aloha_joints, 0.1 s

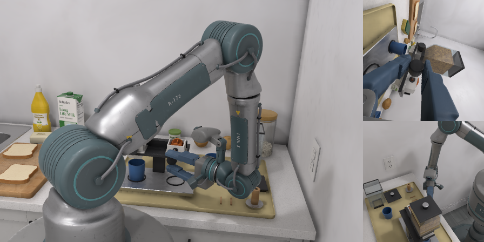R joints 70 57 116 74 91 -83, 385 -283 167, 82 58 -1, 1 0 100, 30. Torso joints 332. Camera -601 24 670, 89 -30 -35, -31 -95 3
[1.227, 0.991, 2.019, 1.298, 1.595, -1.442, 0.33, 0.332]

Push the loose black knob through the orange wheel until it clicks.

[1.214, 0.993, 2.004, 1.313, 1.597, -1.430, 0.00, 0.332]
